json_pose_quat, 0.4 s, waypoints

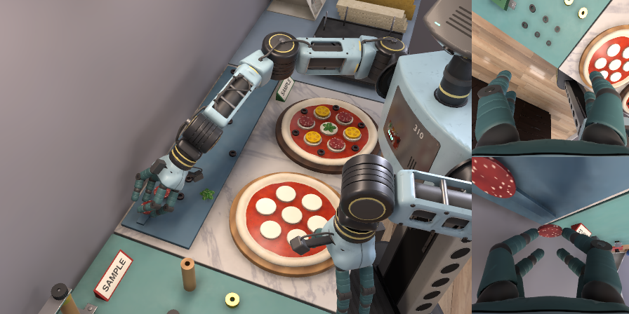R 719 -39 75, 67 19 -72, -27 96 0, 32, tips 18 -24 130, 19 24 131, -19 18 129, -19 -18 129. L 417 318 266, 0 0 -100, 0 -100 0, 112, tips 19 66 131, 19 -66 131, -19 -66 131, -19 66 131. Base. Camera 676 659 964, -16 -66 -73, -98 22 2
{"right": {"position": [0.719, -0.039, 0.075], "rotation": [0.372, -0.128, 0.918, 0.051], "gripper": 0.032, "thumb": [0.018, -0.024, 0.130], "index": [0.019, 0.024, 0.131], "middle": [-0.019, 0.018, 0.129], "ring": [-0.019, -0.018, 0.129]}, "left": {"position": [0.417, 0.318, 0.266], "rotation": [0.001, 1.000, 0.000, -0.002], "gripper": 0.112, "thumb": [0.019, 0.066, 0.131], "index": [0.019, -0.066, 0.131], "middle": [-0.019, -0.066, 0.131], "ring": [-0.019, 0.066, 0.131]}, "base": [0.000, 0.000, 0.000]}

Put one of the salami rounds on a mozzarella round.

{"right": {"position": [0.567, 0.025, 0.080], "rotation": [0.371, -0.119, 0.920, 0.049], "gripper": 0.018, "thumb": [0.018, -0.021, 0.130], "index": [0.019, 0.018, 0.129], "middle": [-0.019, 0.018, 0.130]}, "left": {"rotation": [0.000, 1.000, 0.000, -0.001]}}
